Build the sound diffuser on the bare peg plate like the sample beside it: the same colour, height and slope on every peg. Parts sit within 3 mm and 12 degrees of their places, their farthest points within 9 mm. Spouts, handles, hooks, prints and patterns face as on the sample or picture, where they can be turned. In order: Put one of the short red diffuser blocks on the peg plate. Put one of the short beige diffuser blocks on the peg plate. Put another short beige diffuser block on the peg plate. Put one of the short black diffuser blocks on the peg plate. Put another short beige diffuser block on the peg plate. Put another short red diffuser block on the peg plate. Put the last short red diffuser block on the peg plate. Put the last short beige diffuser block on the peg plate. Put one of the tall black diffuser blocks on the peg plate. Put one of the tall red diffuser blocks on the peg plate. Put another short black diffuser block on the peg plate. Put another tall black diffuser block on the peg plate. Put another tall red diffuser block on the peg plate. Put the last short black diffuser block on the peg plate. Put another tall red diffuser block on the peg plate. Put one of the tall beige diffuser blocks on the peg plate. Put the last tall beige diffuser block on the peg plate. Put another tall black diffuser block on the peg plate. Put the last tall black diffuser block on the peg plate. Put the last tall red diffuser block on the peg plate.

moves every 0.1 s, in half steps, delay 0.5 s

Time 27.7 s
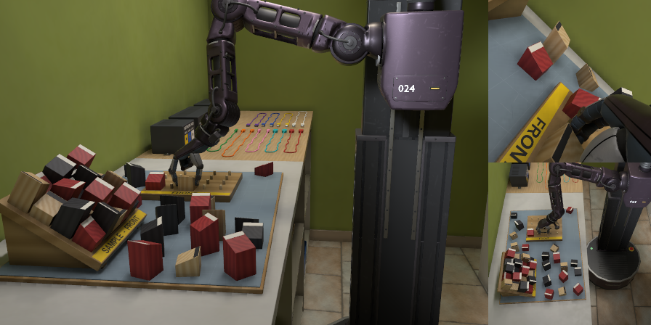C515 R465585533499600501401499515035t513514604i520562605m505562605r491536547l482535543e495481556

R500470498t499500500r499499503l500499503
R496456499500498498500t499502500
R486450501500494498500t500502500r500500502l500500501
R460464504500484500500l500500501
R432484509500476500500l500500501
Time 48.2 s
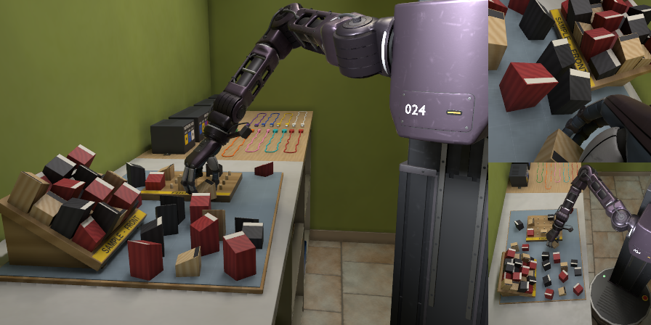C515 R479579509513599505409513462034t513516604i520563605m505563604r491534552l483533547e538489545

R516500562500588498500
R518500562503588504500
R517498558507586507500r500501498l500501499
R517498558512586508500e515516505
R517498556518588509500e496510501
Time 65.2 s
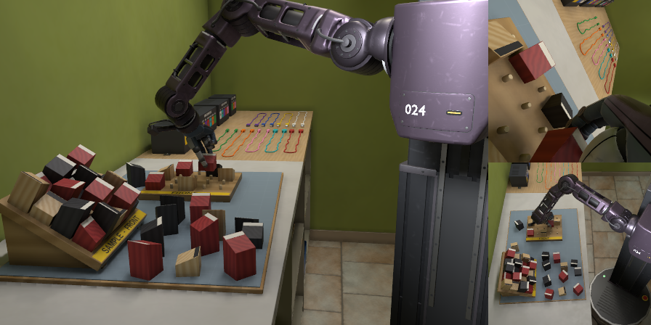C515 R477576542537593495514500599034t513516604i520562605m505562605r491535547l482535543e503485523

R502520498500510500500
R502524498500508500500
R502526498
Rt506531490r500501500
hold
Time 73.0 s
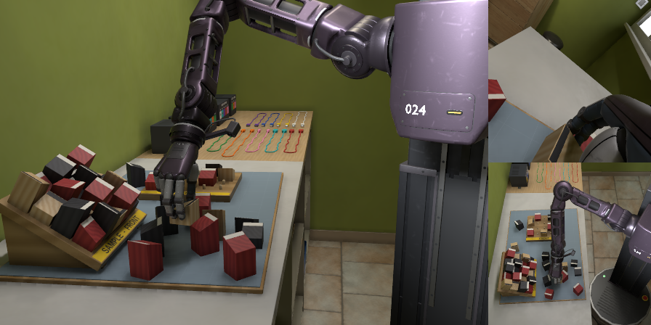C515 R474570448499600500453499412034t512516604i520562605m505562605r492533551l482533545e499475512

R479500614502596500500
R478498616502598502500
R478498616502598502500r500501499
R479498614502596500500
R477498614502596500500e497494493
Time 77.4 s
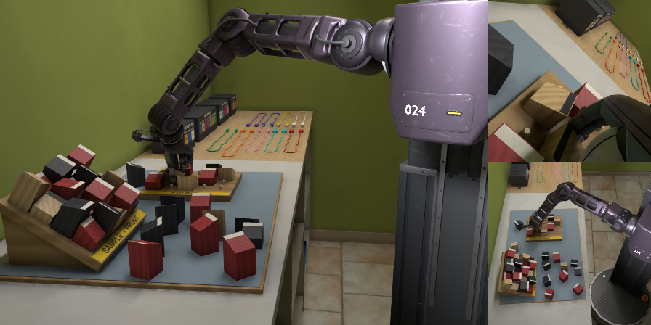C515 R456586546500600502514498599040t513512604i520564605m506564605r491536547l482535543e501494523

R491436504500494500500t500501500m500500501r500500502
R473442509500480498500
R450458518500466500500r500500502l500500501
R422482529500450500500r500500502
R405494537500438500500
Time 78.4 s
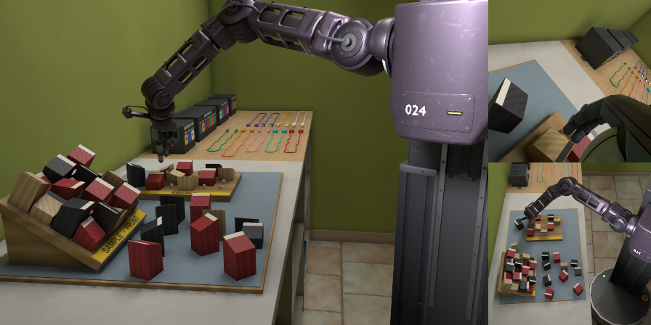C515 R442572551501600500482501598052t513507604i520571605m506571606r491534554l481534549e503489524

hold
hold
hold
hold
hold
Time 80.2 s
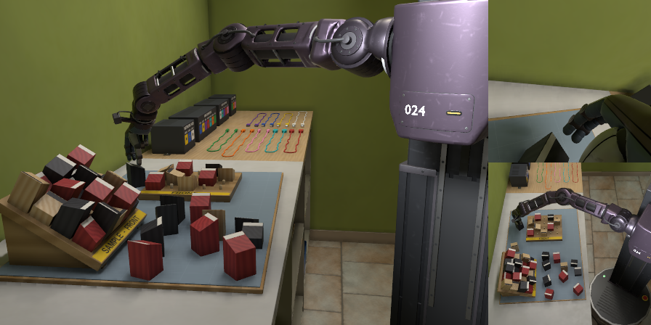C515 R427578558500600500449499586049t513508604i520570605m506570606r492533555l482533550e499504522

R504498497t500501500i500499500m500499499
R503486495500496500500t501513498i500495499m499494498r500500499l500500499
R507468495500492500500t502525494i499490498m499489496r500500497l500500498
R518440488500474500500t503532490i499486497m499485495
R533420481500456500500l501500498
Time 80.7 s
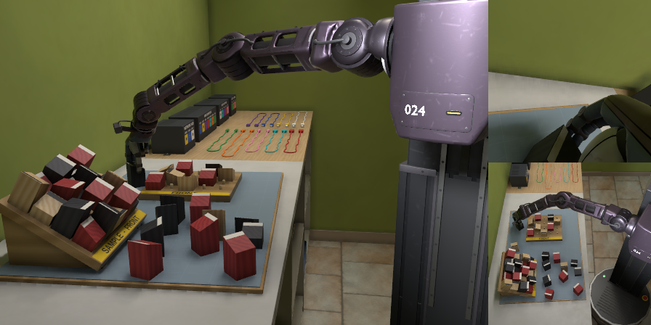C515 R427581558499600501450499586037t513513605i520563605m506563606r492533555l482533550e499507521

R552422472500432500500t502531490i498483496m500483494r500500498l501501498
R563440467500420500500r500500498
R557468471500428500500r500500498l500500498
R543488478500446500500
R533498479500456498500i499484496r500500498l500500498
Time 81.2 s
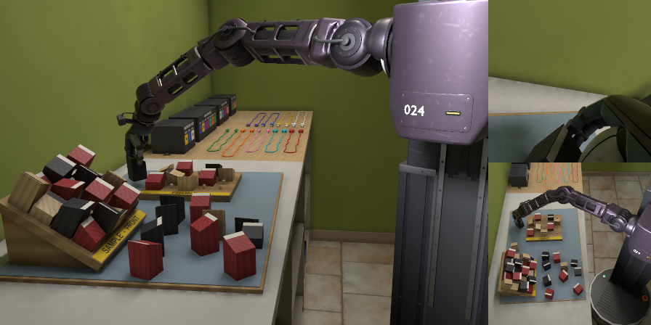C515 R430572556499600501437499577034t513516604i520563605m505562605r492533553l482533548e502493524

R529500480500460498500
R525500483500468498500
R518500488500478500500r500501499l500501499
R512498489500484500500
R510498490500486500500
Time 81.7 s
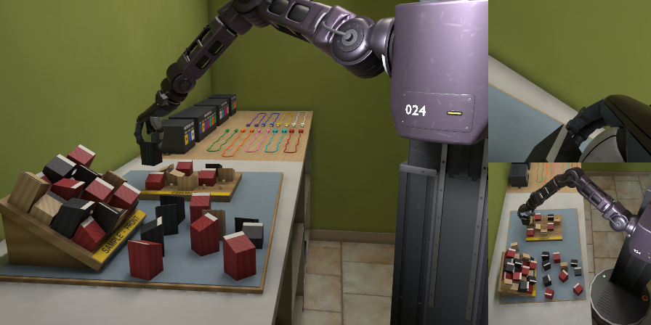C515 R441564550499600501406499535034t513515604i520562605m506562605r492533550l482534545e515479531

hold
Rr500501499
hold
hold
hold
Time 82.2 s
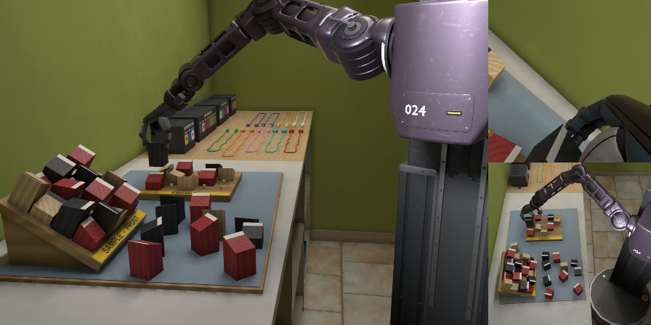C515 R445564548499600500401499514034t513515604i520562605m506562605r492534548l482535543e523483538

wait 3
R499506494496500501500
R497514494492500500500
R497522494
R499526496
R501528496
R501528496
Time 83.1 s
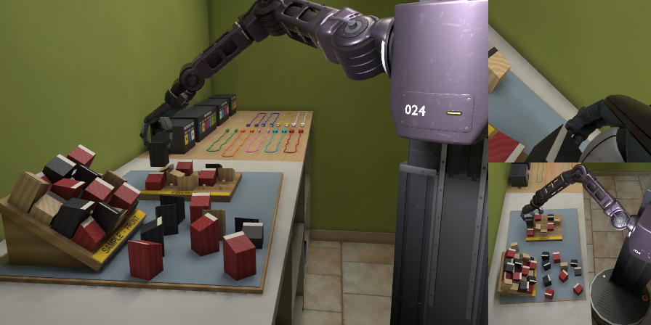C515 R445565547499600498401500514034t513515604i520562605m506562605r492535548l482535543e524484539

R504528497
R503526495
R503524495
R501524496t504532490m499484495r499501499
R501526496500498500500
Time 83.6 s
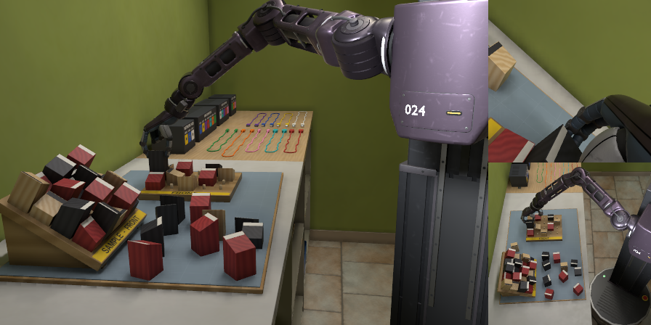C515 R445572547500600496401500514034t513515604i520562605m506562605r492535548l482535543e523489539

R501530496
R500524498
hold
R501512496
hold
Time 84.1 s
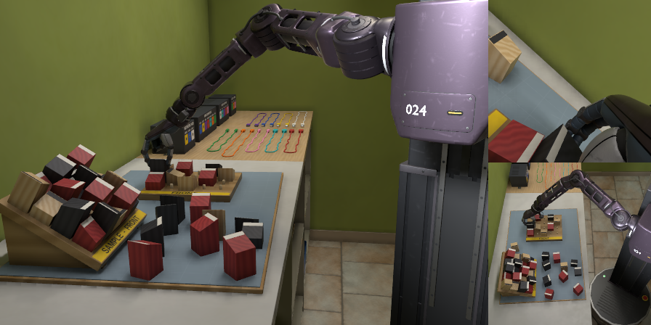C515 R445577547499600496401499514034t513515605i520562605m506562605r491536547l482535543e521493539

hold
R501508496t501517496i499492498m500492498
R501506496t500501500i500499500m500499500
R499504496t500498500i500502500m500502500
R501500496t500496500i500504500m500504500
R501496496t500492500i500510500m500510500r500500501l500500501
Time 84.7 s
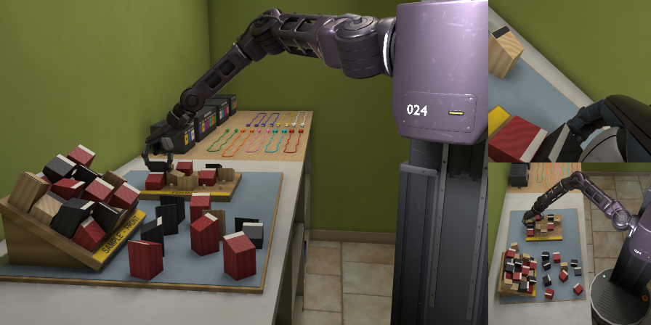C515 R445578547499600496401499514034t513515605i520562605m506561605r491536547l482535543e521494539

R501492496i500508500m500508500r501497503l500499503
R501480496t500496500i500504500r500498505
R504468497t500501500m500501500r500499503l501498503
R503448495r500500502l501499503
R506438489500494500500r500500502l501499502
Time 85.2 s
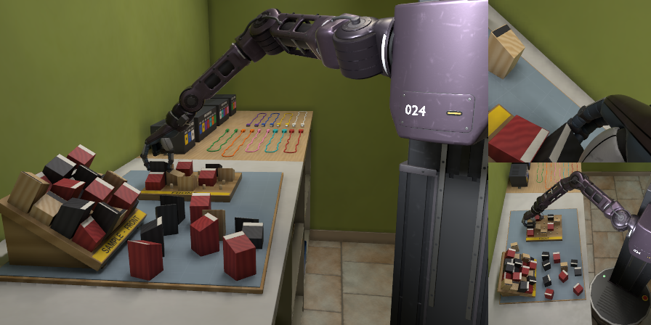C515 R445578547500600496401500513045t513509605i520567605m506567605r491536547l482535543e521494539

R515448471502480500500
R526470446502464500500r500500502l500500502
R541490419502442500500r500500502
R554498398500426500500
R561500384500416500500r500500501
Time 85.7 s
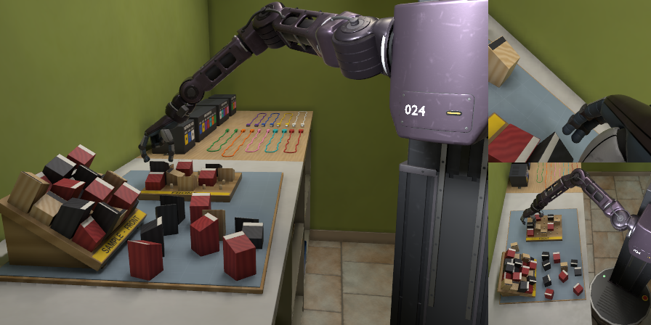C515 R445569547500600496401500512052t513507605i520571605m506571605r492533552l482533548e524489540

R562500380500414500500
R562500376502412500500
R560500378500412500500
R562500378500410500500
R560502380500412500500
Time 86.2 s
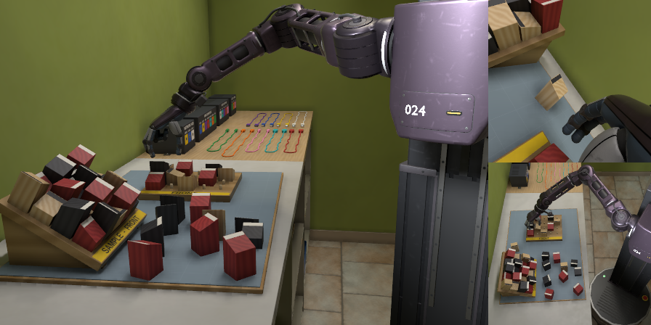C515 R455566528501600498406500465051t513507605i520571605m506571605r492533555l482533550e536493545

R558512387500418500500
R553522396500426500500
R540530421500444500500
R525530450500464500500
R514520475500482500500
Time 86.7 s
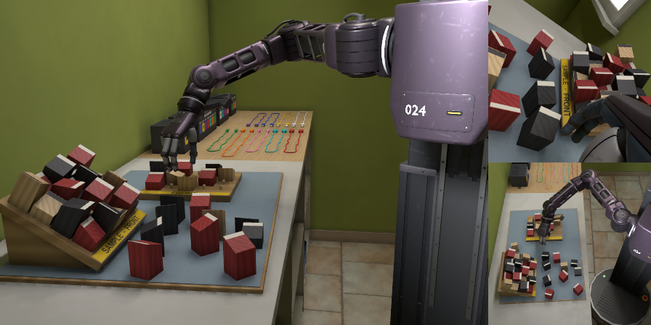C515 R470566500500600500454500411051t513507605i520571605m506571605r492533555l482533550e536501546

hold
hold
hold
hold
hold
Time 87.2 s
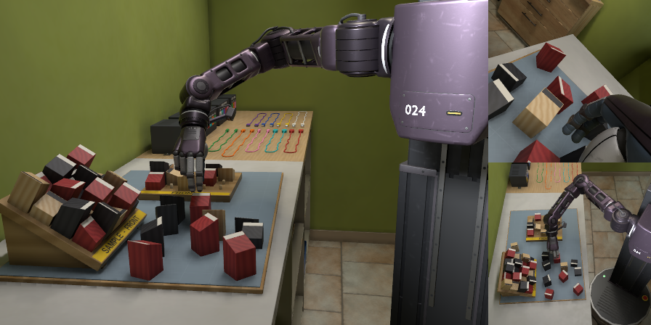C515 R478572483500600501495501400051t513507605i520571605m506571605r492533555l482533550e526504543

R500512500498502500500
R498526500
R498540500
R500544498t499505500i500495500m500495500
R502538498
R502526498i500495500m500495500
R502514498t500504500i500495500m500495500
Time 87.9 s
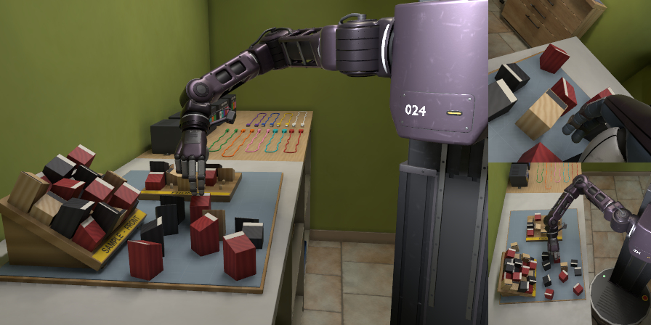C515 R478575483500600500495500400051t513507605i520571605m506571605r492533555l482533550e526505542

R502506498t500504500i500495500m500495500
R500502498t500504500i500495500m500495500
R500500498t501505499i499498499m499497499
R502488498t501517497i499493499m499493498r500501498l500500498
R500470500500502500500t502528492i498487497m499488495r500500497l501500498
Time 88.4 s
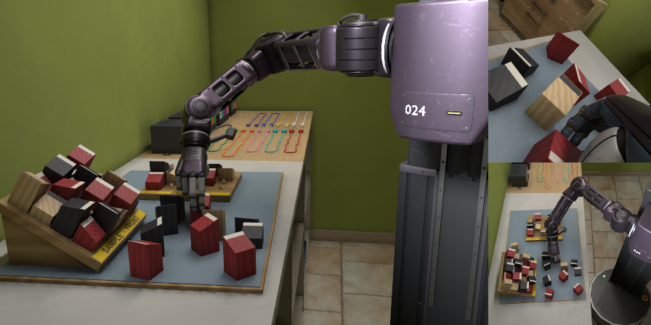C515 R478582483500600500495500400040t512512605i520565605m506565605r492533555l482533550e523506541

R500442510500510500500t503531491i498485497m500486495
R497424525500522500500t503531490i498483496m500484495r500500498l501501498
R492426554500544498500r500500498
R485444582500564498500r500500498l500500498
R481470601500580500500r500500498l500500498
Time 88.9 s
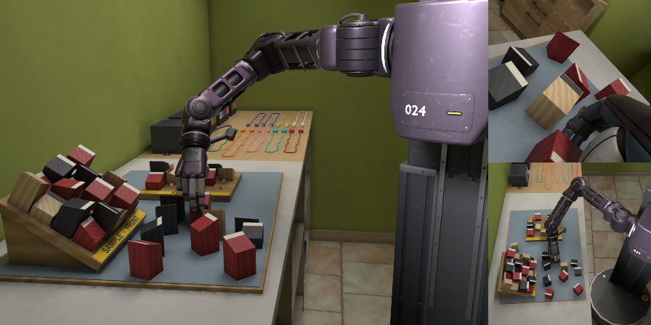C515 R478580483500600500494500400035t512515604i520563605m505563605r492534553l482533549e524506541

R478488610502588500500
R477498614502592500500r500500498l500501498
R479500612502590500500
R481500593500576500500
R485500572500560500500t502531490r500501499l500501499
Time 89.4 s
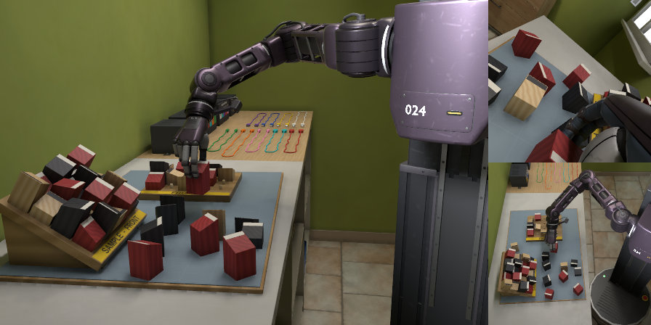C515 R475566498500600499455499411034t513515604i519562605m506562605r492534550l482533546e539499547

R487500560500550500500
R488500555502546500500
R490500553502544500500
R491500549502542500500i499484496r500501499
R491500547500540500500
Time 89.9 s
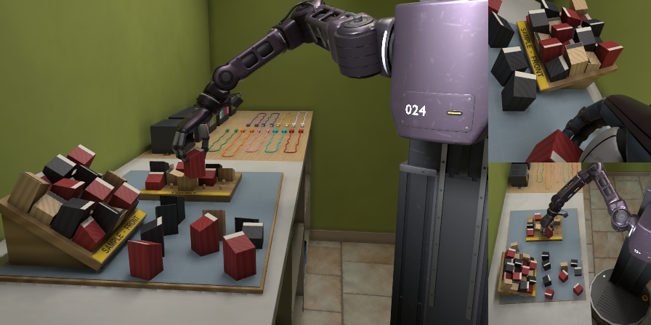C515 R470566525500600499407500462034t512515604i519562605m506562605r492534548l482535544e546486546

R492500542500538500500
R494500532500526502500
R497500515502512502500
R501500504502504500500
R502500502502504500500
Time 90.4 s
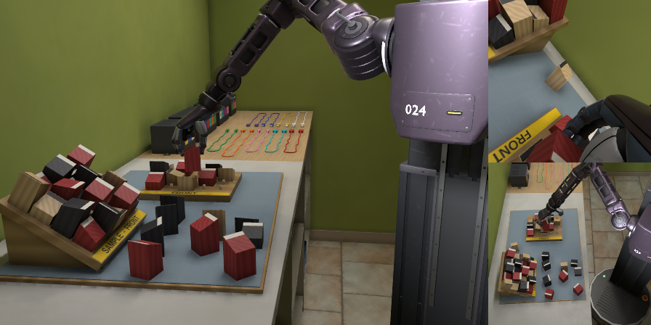C515 R468566537501600499400501494034t512515604i520562605m506562605r492535547l482535543e533470537

hold
R500502500500502500500
R500502500500502500500
R500502502500504500500
R500500500
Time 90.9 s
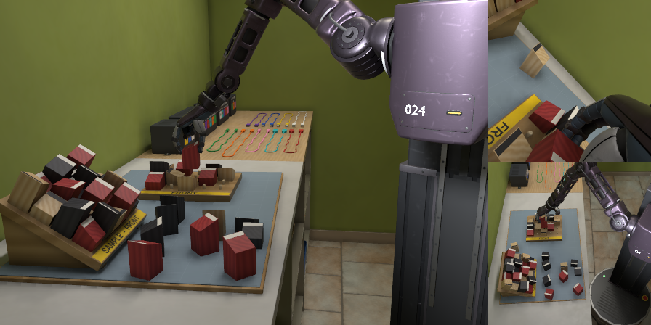C515 R467566542500600500400500507034t512515604i520562605m506562605r492535547l482535543e526466532

R500500500500504500500
R500500500
R500500502500504500500
R500500500
R500500500500504500500t504531490m499484494r499501500
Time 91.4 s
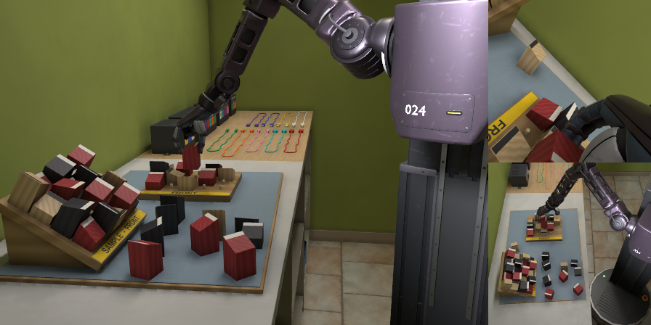C515 R467567542500600500400500509034t512515604i520562605m506562605r492535547l482535543e525467531

R498502500
R498502502502504500500
hold
R500500500500502500500
hold
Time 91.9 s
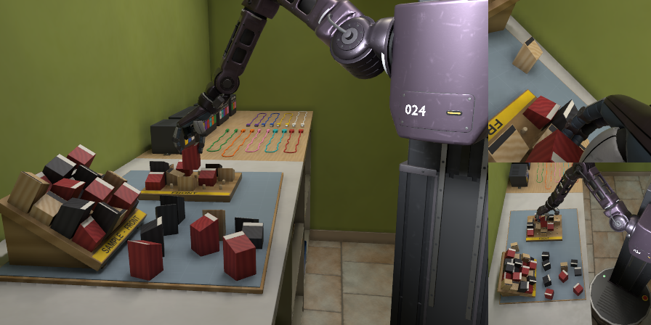C515 R467567543500600499401500512034t512515604i520562605m506562605r492536547l482535543e524467531

hold
hold
hold
R502512498500502500500
R502524500
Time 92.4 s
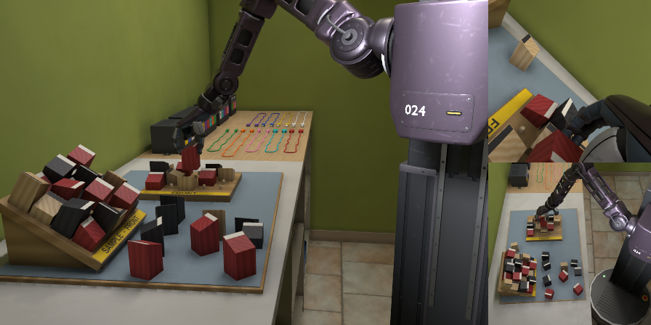C515 R467567544500600499401500514034t512515604i520562605m506562605r491536547l482535543e523467530

R500532498500502500500
R499530496
R501526496
R501524496
R501524496
R502524498
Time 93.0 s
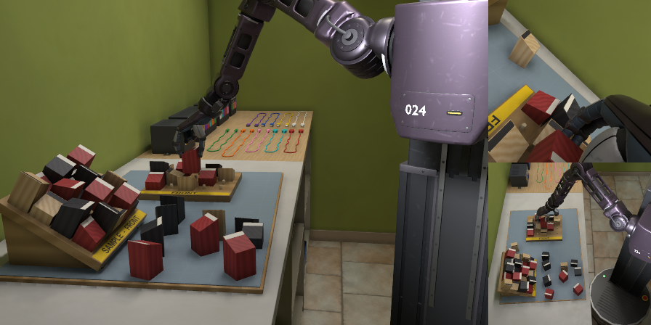C515 R467571544500600499401500515034t512515604i520562605m506562605r491536547l482535543e520470530

R502524498
R502528498
R501524496
hold
hold
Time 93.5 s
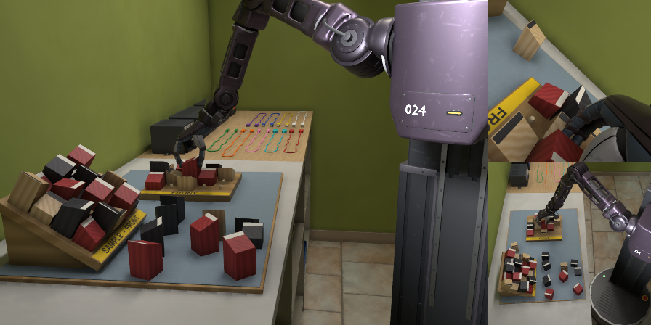C515 R467577544500600499401500515034t512515604i520562605m506562605r491536547l482535543e516474529

R502510498t503524493i499488497m499489497
R502506498t501508499i500496500m500496500
R502502498t500499500i500501500m500501500
R502500498t500497500i500503500m500503500
R501496496t500496500i500505500m500505500
R501492496i500503500m500503500r500500501l500500501
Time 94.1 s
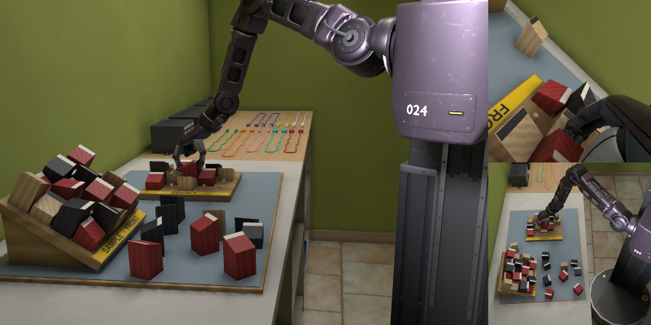C515 R466579544499600499401500515035t513515604i520562605m505562605r491536547l482535543e515476529

R501480496t500496500i500504500m500504500r500498502
R501468496500498500500t500498500r500499503l501498503
R506454487504490499500i499502500r500499506l500499503
R512452475508476500500r500499505
R522466455512452500500t500501500r500499504l501499503
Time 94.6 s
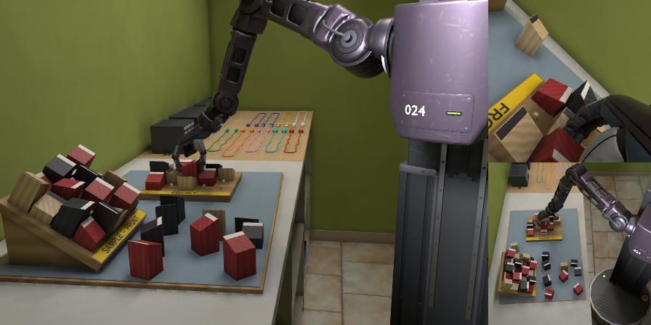C515 R467579544500600499401500515044t513511605i521567605m506567605r491536547l482535543e515475529

R530486435516432501500r500500502
R538498423517416503500l501499502
R542500421515412505500r500500501
R535500430509424504500l500500501
R530500445505440503500
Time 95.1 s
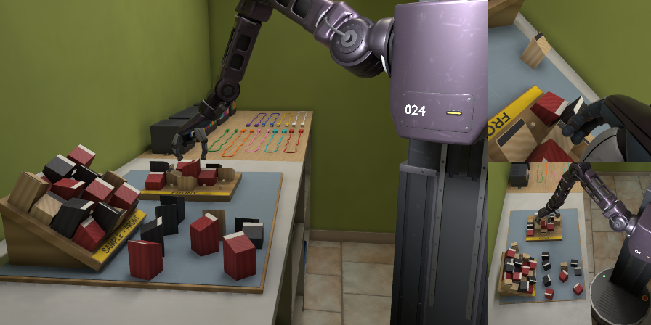C515 R468569540500600504400500499048t513509604i520569605m506569605r491534554l482533547e521467529

R523502453502450502500
R524502455502450502500
R528502444500436500500
R535500430500418500500
R542500421499408494500
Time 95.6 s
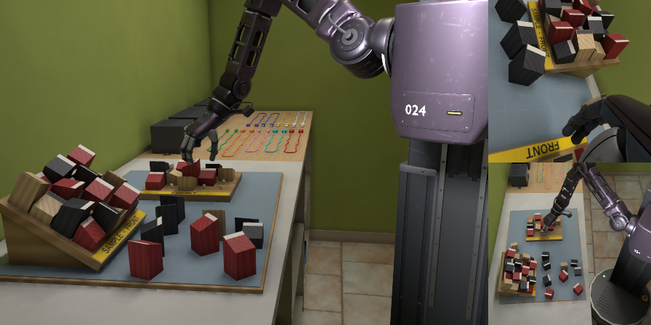C515 R476569525491599512420500440047t513509605i520569605m506569605r491534556l482533550e524465529

R541500419498406492500
R539500419497406486500
R537500419499408482500
R537500419504408479500
R537500417510406476500e433504405
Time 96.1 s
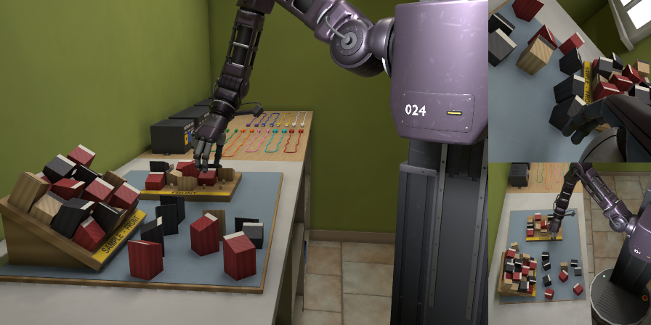C515 R483569510485599506467501406047t513509605i520569605m506569605r491534556l482533550e517463523

R539500417515406475500e431504383
R539504417519408474500e435508364
R537518417526410475500e441524353
R536534422528418476500e449544363
R529540439525436483500e462550397
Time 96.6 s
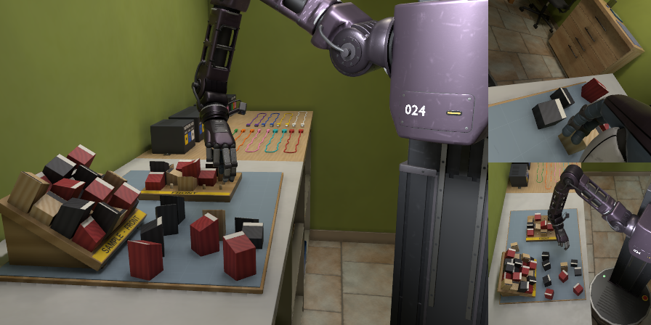C515 R493569491499600501544501410047t513509605i520569605m506569605r491534556l482533550e503463507

R521532459517458491500e478542437
R511518482507480497500
hold
R502500500
hold
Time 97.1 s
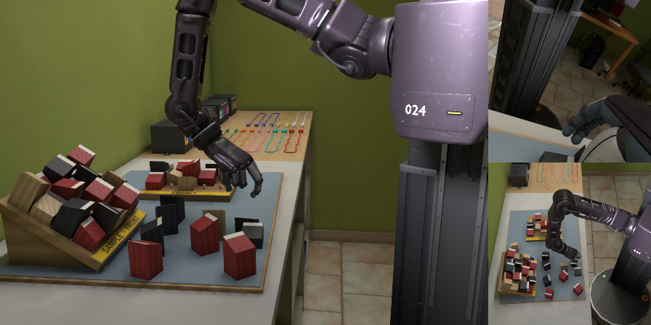C515 R502575473511596526592500461047t513509605i520569605m506569605r491534556l482533550e489469475

hold
hold
hold
R504500501
hold
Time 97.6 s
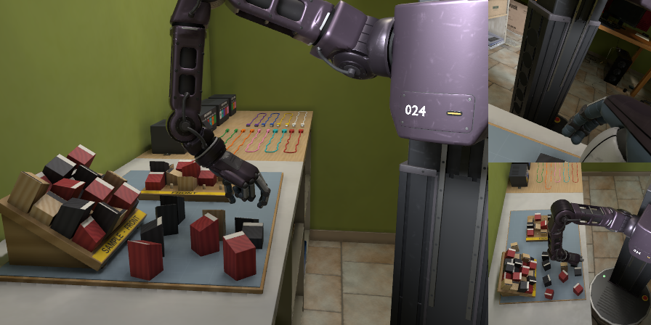C515 R503577471510595530595500469047t513509605i520569605m506569605r491534556l482533550e488472471

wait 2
R500512502e494512509
R501528504498498502500e488528523
R501544504e483546528
R501550504t500505500i500495500m500495500e482552524
R500544500e485546517
R502530500t500505500i500495500m500495500e490532514
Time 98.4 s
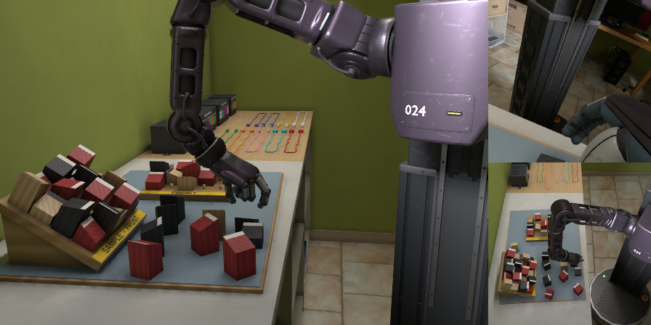C515 R503577471510595530595500469047t513509605i520569605m506569605r491534556l482533550e487473471

R502516498t500504500i500495500m500495500e496518511
R502506500t500499500i500495500m500495500e498510513
Rt500506499i500498499m500498499e500504508
R500498502500502500500t501520496i499493499m499494498r500500498l500501498
R496486511500512500500t503532491i499489497m499489496l501500498
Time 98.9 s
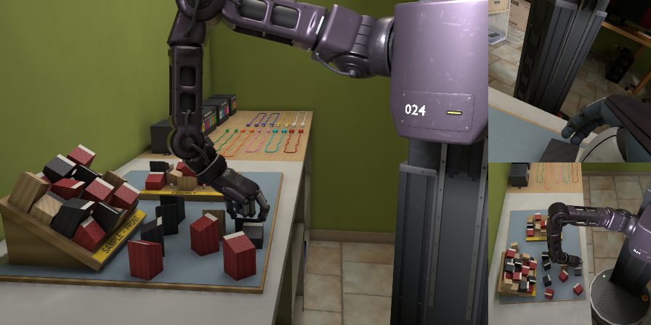C515 R502587472509595529595500470039t513513605i520565605m506565605r491534556l482533550e484483476

R490468522500524500500t503531490i499486497m499487496r500500497l501500498
R480440547500548500500t503531490i499483496m500484495l501500498
R474424564500566500500r500500498
R476426566500566500500i498483496r500500498l500500498
R480442557502556500500r500500498l500500498
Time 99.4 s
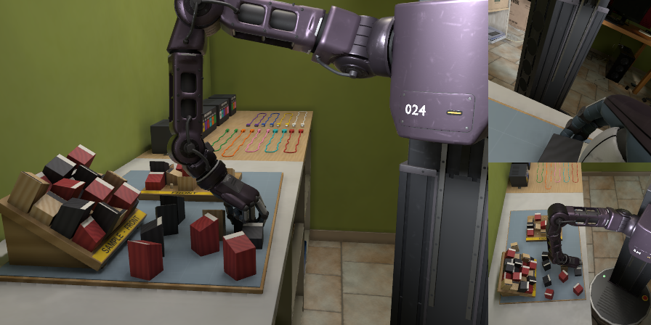C515 R502588472510595529595500468035t513516604i520563605m505563605r491534554l482533548e484484479

R480452547502548500500
R478456547502550500500r500500498l500501498
R471462563500564500500
R467470582500580500500
R463482593500592500500r500501498l500501499
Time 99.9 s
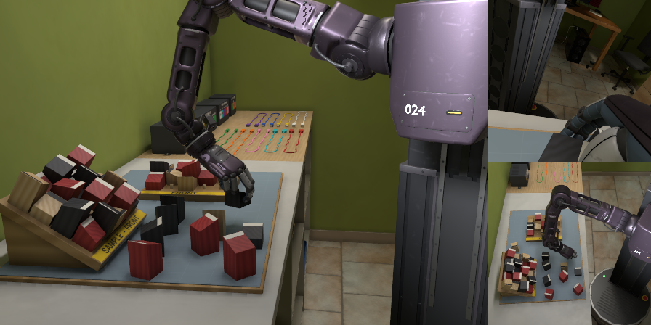C515 R497574484520595522573500432034t513516605i520562605m506562605r492534551l482533546e494472500

R463494595502594500500
R463500595502594500500
R463500593502592500500
R463500593500594500500
R464500590500592500500
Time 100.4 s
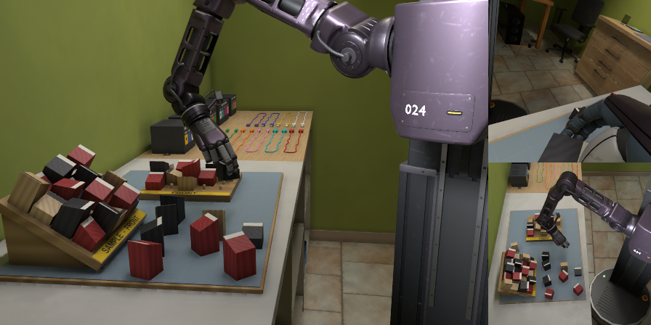C515 R490565502530595505519499402034t513516605i520562605m506562605r492534549l482534543e502468512

R464500590502592500500
R465500592502594500500e507518517
R466500590502594500500
R466500590502594500500
R467500584502590500500r500501499
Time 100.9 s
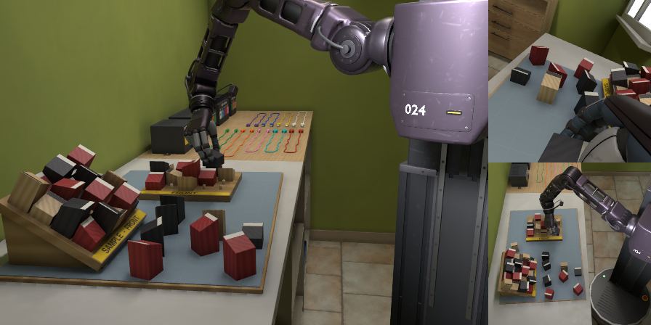C515 R480565524525595482444499417034t513516605i520562605m506562605r492534548l482535543e508473522

R470500577502584500500
R478500557502564500500
R486500535500542500500
R493500516500520500500
R497500505502508500500
